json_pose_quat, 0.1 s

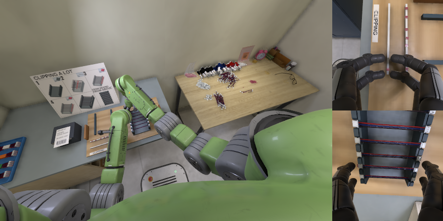R 551 77 57, 0 0 -100, -16 99 0, 126, tips 19 -73 146, 18 76 145, -18 78 144, -18 -77 144. L 385 245 31, -3 48 -88, 100 7 0, 8, tips 18 12 131, 18 -12 131, -18 -12 131, -18 12 131. Base. Camera 100 -16 715, 51 -14 -85, -25 -97 0
{"right": {"position": [0.551, 0.077, 0.057], "rotation": [0.000, 0.082, -0.997, 0.001], "gripper": 0.126, "thumb": [0.019, -0.073, 0.146], "index": [0.018, 0.076, 0.145], "middle": [-0.018, 0.078, 0.144], "ring": [-0.018, -0.077, 0.144]}, "left": {"position": [0.385, 0.245, 0.031], "rotation": [0.182, -0.661, -0.708, -0.170], "gripper": 0.008, "thumb": [0.018, 0.012, 0.131], "index": [0.018, -0.012, 0.131], "middle": [-0.018, -0.012, 0.131], "ring": [-0.018, 0.012, 0.131]}, "base": [0.000, 0.000, 0.000]}

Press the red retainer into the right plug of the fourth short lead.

{"right": {"gripper": 0.115, "thumb": [0.019, -0.066, 0.146], "index": [0.018, 0.066, 0.147], "middle": [-0.018, 0.068, 0.146], "ring": [-0.018, -0.067, 0.146]}, "left": {"position": [0.386, 0.246, 0.027], "gripper": 0.009, "thumb": [0.018, 0.012, 0.130], "middle": [-0.018, -0.013, 0.131], "ring": [-0.018, 0.013, 0.131]}}
